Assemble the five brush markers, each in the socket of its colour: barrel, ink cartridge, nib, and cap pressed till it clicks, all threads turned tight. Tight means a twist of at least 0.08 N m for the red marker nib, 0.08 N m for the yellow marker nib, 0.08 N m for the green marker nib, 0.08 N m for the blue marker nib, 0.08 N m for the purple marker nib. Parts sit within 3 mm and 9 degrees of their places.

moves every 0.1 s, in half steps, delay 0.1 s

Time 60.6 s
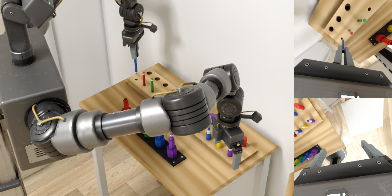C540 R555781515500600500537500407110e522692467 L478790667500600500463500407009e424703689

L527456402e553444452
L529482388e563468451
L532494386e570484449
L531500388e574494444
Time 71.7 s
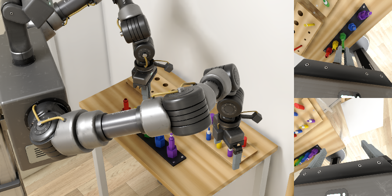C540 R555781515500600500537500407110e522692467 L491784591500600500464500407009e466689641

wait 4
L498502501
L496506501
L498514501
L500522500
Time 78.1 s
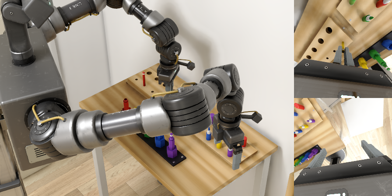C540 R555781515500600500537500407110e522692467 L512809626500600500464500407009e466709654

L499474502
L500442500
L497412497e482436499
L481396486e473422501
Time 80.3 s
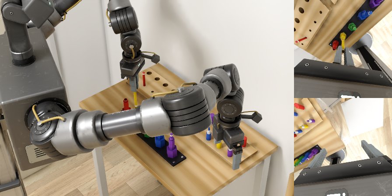C540 R555781515500600500537500407110e522692467 L480784604500600500464500407009e458688655

L500502500
L500506500
L500514500
L500522500
L500536500
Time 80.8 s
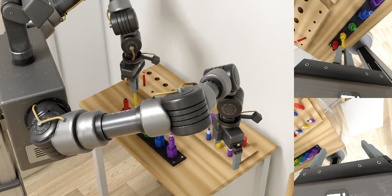C540 R555781515500600500537500407110e522692467 L480786604500600500464500407009e458689655

L500548500
L501560498
L500566500
L500564500
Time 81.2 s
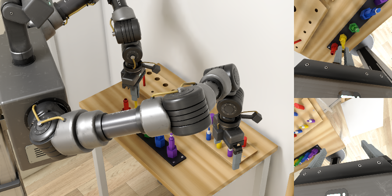C540 R555781515500600500537500407110e522692467 L480797604500600500464500407009e462697655

L500554500e513536497
L500532500e509522498
L500512500e502506501
Le499500502
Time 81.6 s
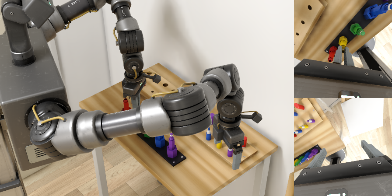C540 R555781515500600500537500407110e522692467 L480806604500600500464500407009e465705654

hold
hold
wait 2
L500500500500500500515
hold
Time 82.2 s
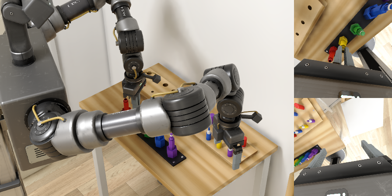C540 R555781515500600500537500407110e522692467 L480806604500600500464500407009e465705654

hold
hold
hold
hold
L498494499
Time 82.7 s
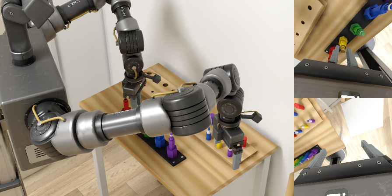C540 R555781515500600500537500407110e522692467 L481806604500600500464500407024e465705654

L498480499
L499470502
L501464504
L502472523
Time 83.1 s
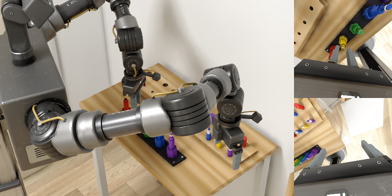C540 R555781515500600500537500407110e522692467 L480803605500600500464500407024e464703655

L506486554
L508498583
L510502605e444498567
L511500615
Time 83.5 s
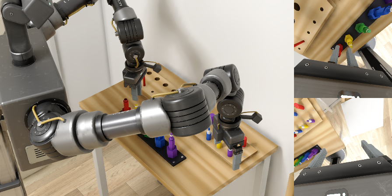C540 R555781515500600500537500407110e522692467 L481799614500600500464500407024e458700662

L511498617
L511498615
L511500617
L509502608e452502537
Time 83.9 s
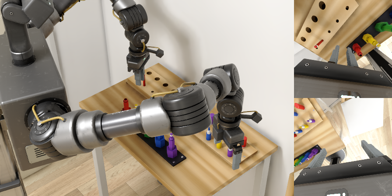C540 R555781515500600500537500407110e522692467 L484799638500600500464500407024e445701675

L509504596e463500527
L507508571
L506520539
L502522515e498524508
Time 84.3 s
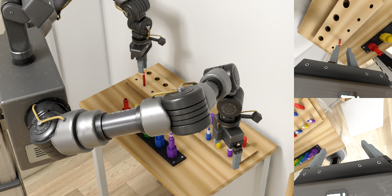C540 R555781515500600500537500407110e522692467 L486800657500600499464499407024e437702682

L501514502
hold
hold
L498498499
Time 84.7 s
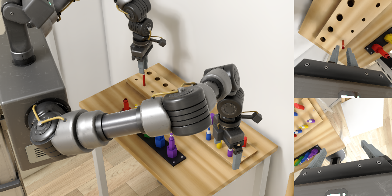C540 R555781515500600500537500407110e522692467 L486803659500600500464500407024e437705682

hold
hold
hold
L501504498
L501510498
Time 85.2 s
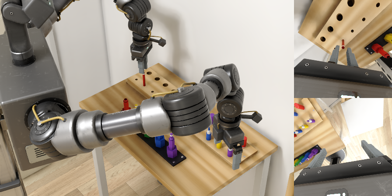C540 R555781515500600500537500407110e522692467 L486803659500600500464500407024e437705683

L500520500
L500526500
L500522500
L500514500
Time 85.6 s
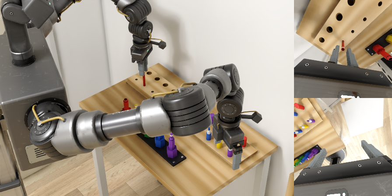C540 R555781515500600500537500407110e522692467 L486807659500600500464500407024e438708683

hold
hold
L501500498500500500484
hold
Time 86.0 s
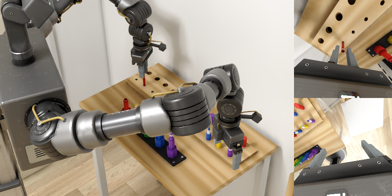C540 R555781515500600500537500407110e522692467 L486809659500600500464500407024e438709683

L500500500
hold
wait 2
L500498500500500500497
L500488500
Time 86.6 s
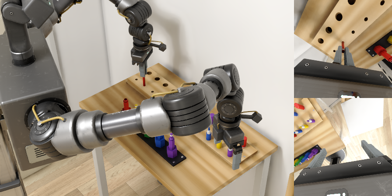C540 R555781515500600500537500407110e522692467 L486809659500600500464500407009e438709683

L498474499
L498442499
L497414495e480446498
L492398477e479432492
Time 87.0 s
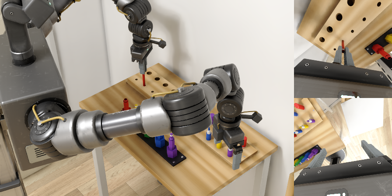C540 R555781515500600500537500407110e522692467 L486803659500600500464500407009e437705683

L481398455e480432488
L470424427500500500500e492446483
L462454406
L457480395
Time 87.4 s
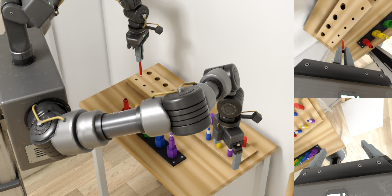C540 R555781515500600500537500407110e522692467 L483784651501600500464500407009e433693681

L457494393
L457502393
L460504399
L470510423e542494462
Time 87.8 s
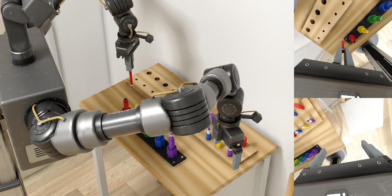C540 R555781515500600500537500407110e522692467 L474781629501600500464501407009e439689674

L480516453e530500473
L491516479
L498512493
hold
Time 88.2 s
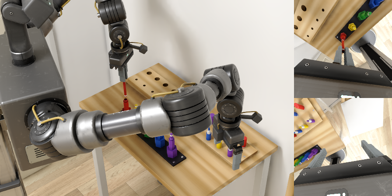C540 R555781515500600500537500407110e522692467 L469783618500600500464501407009e446688669

hold
hold
hold
hold
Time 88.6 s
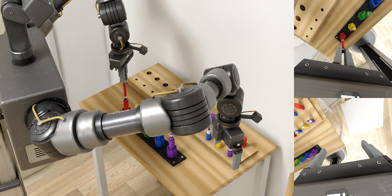C540 R555781515500600500537500407110e522692467 L469784618500600500464500407009e446689669

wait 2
L498504499
L498508499
L498514501
L498520501
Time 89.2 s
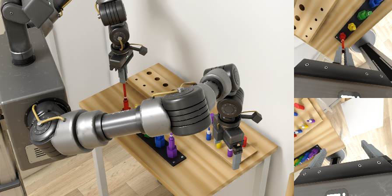C540 R555781515500600500537500407110e522692467 L469785618500600500464500407009e447690669

L498536499
L500550500
L500562500
L500566500
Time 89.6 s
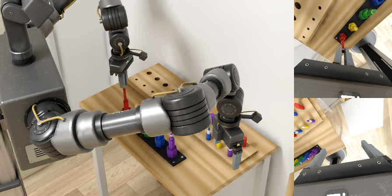C540 R555781515500600500537500407110e522692467 L469792618500600500464500407009e449695669

L500562500e519546499
L500554500
L500534500
L500514500
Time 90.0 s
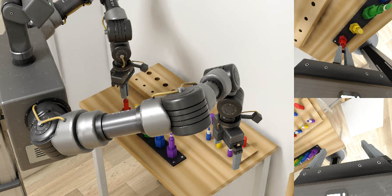C540 R555781515500600500537500407110e522692467 L469805618500600500464500407009e454705669

hold
hold
L500502500500500500515
hold
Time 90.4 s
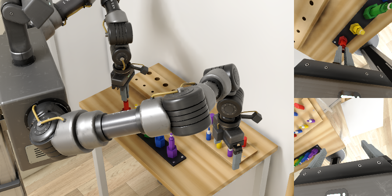C540 R555781515500600500537500407110e522692467 L469806618500600500464500407009e454707669

hold
hold
L498492499
L498482499
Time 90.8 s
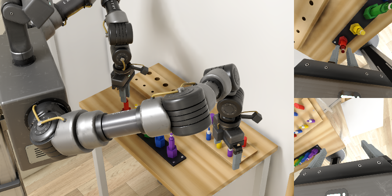C540 R555781515500600500537500407110e522692467 L469807618500600500464500407024e454707669

L499458502
L501428504
L498406520
L498400543e433424525
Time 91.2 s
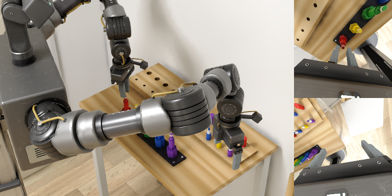C540 R555781515500600500537500407110e522692467 L469798618500600500464500407024e451700669

L498408568500500500521e415436538
L496426588e406456546
L496450603
L498474612
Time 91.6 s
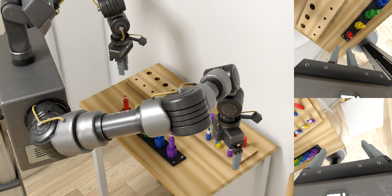C540 R555781515500600500537500407110e522692467 L469780631501600500464500407029e435688677

L497492607
L496500595
L498500568
L500500537
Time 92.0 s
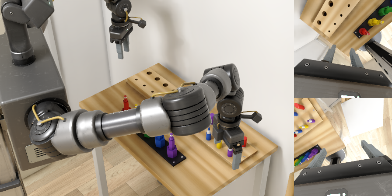C540 R555781515500600500537500407110e522692467 L468776652500600499464499407045e419690686

hold
L501500502
hold
hold
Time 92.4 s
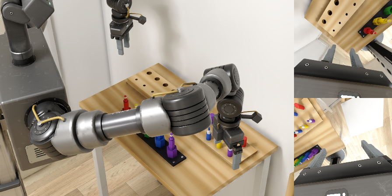C540 R555781515500600500537500407110e522692467 L468776657500600500464500407045e417691688

B500500501
B503500510
B507500527
R501500504 L499502502 B511500545
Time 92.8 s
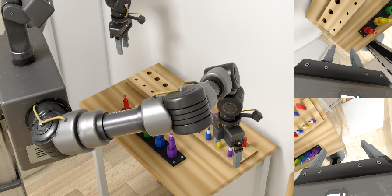C540 R556781518500600500538500408110e523692468 L466776659501600500465500406045e416691688

R501500509 B514501557
B516501562
L497500503500498500500 B515501560
B513501550
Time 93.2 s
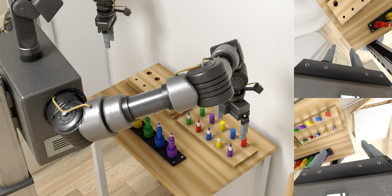C540 R563781550500600500553500416110e537692492 L450777673500600500482500402045e397691692

L500496496 B509500535
B504500516
R501500494 L505498496500502500500
hold
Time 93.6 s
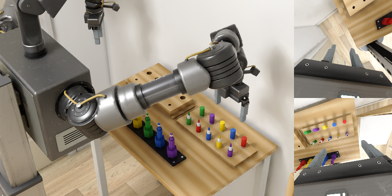C540 R564781566500600499561499421110e545692510 L441777678500600500492500400045e383691693

hold
hold
hold
hold
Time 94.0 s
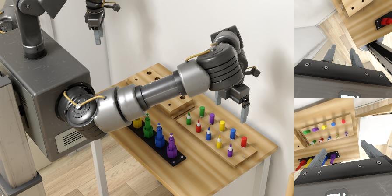C540 R564781565500600500561500420110e545692510 L442776678500600500490500400045e384691693

L498500499
hold
hold
hold
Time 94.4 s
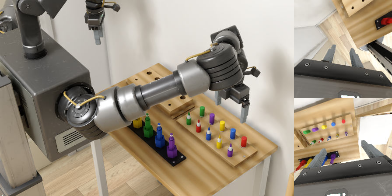C540 R564781565500600500561500420110e545692510 L441776678500600500490500400045e384691693

R497500505500490500460
R492500509500474500460
R481500519500446500460
R473500528500418500460
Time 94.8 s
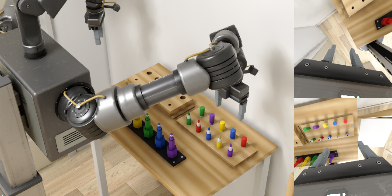C540 R563781566500600500570500429083e545692510 L441776678500600500490500400045e384691693

R466498536500398500460e487480532
R464498539500390500463e491490534
R464498539500388500500
R464502539500388500500
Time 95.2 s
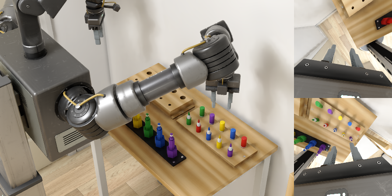C540 R556781574500600500600500492035e543689516 L441776678500600500490500400045e384691693

R466500540500386500500
R464504539500386500500e491500534
R463518541502388501500e494508536
R464542539500390500500
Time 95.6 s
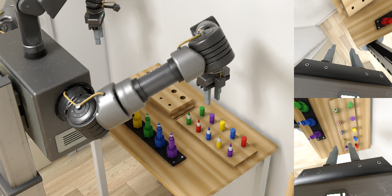C540 R549782582500600500574500567033e541688524 L441776678500600500490500400045e384691693

R467572539500388500500e502544550
R465598537500390500500
R470608533502404501500e507574546
R476600528503422499500e506574541
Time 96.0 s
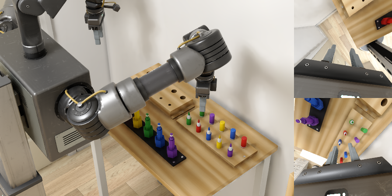C540 R542797590500600499506501600033e541696534 L441776678500600500490500400045e384691693

R486570515501452498500e504554524
R494538506501480498500
R499516502
hold
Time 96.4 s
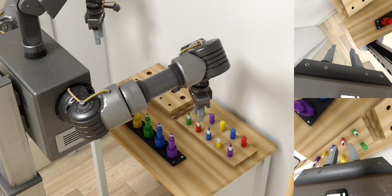C540 R539811593500600500477500597033e541707541 L441776678500600500490500400045e384691693

R500500500500500500500
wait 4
R501510498
R501526498
R503552499
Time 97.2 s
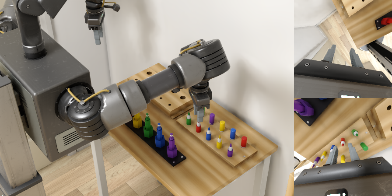C540 R539811593500600500477500597033e541708541 L441776678501600500490500400045e384691693

R503570499
R501562498
R500538500500500500478
R500516500
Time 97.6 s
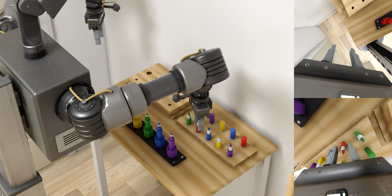C540 R540823593500600500477500597033e542717543 L441776678500600500490500400045e384691693

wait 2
R500500500
hold
R500498500
R500490500500500500504
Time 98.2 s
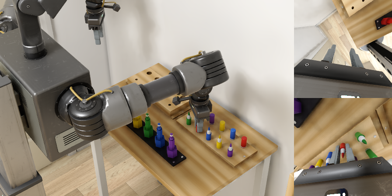C540 R540825593500600500477500597018e542719543 L441776678500600500490500400045e384691693

R500474500
R496442500500494500500
R489412503500484500500e495430490
R470392510500456500500e482408498
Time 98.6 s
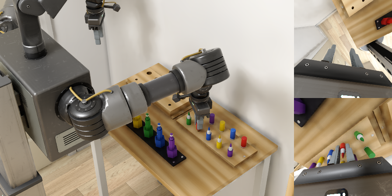C540 R539820593500600500475500597018e542715542 L442776678500600500490500400045e384691693

R450394516500428500500
R434412523499404502500
R429438527499394502500
R428468526500390500500
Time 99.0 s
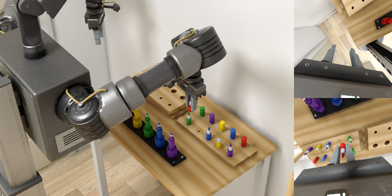C540 R530799596500600500435500576018e537697543 L441776678500600500490500400045e384691693

R428488526500388500500e458466545
R425500527500388500500e456474548
R427500528500390500500e455478547
R425500527500388500500e454480545
